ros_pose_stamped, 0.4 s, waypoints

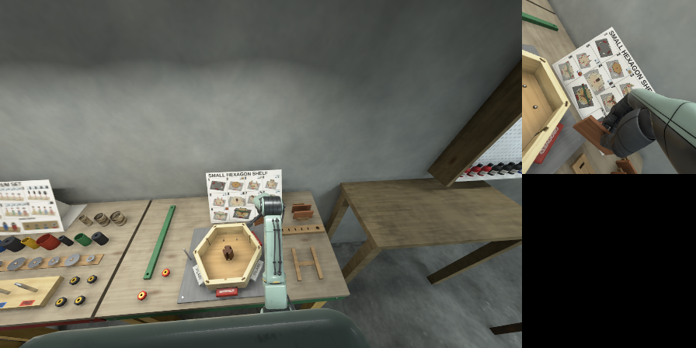R 87 584 184, 20 8 -98, -34 94 1, 2, tips 19 45 148, 30 65 150, 8 65 150, -13 51 67. Base. Head 86 42. Camera 36 84 902, 5 74 -67, 100 -7 0
pose: {position: {x: 0.0871, y: 0.5841, z: 0.1840}, orientation: {x: -0.170, y: 0.979, z: 0.022, w: 0.108}}
gripper: {position: 0.0016}
thumb: {thumb_x: 0.0194, thumb_y: 0.0446, thumb_z: 0.1483}
index: {index_x: 0.0305, index_y: 0.0651, index_z: 0.1501}
middle: {middle_x: 0.0082, middle_y: 0.0655, middle_z: 0.1495}
ring: {ring_x: -0.0133, ring_y: 0.0511, ring_z: 0.0671}
base: {forward: 0.0000, left: 0.0000, turn_left: 0.000}
head: {pan: 1.501, tilt: 0.733}

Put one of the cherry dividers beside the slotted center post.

pose: {position: {x: -0.0375, y: 0.4976, z: 0.1599}, orientation: {x: -0.258, y: 0.961, z: 0.029, w: 0.093}}
gripper: {position: 0.0000}
thumb: {thumb_x: 0.0236, thumb_y: 0.0781, thumb_z: 0.1333}
index: {index_x: 0.0267, index_y: 0.0471, index_z: 0.1422}
middle: {middle_x: 0.0063, middle_y: 0.0508, middle_z: 0.1414}
base: {forward: 0.0001, left: 0.0000, turn_left: 0.000}
head: {pan: 1.500, tilt: 0.733}
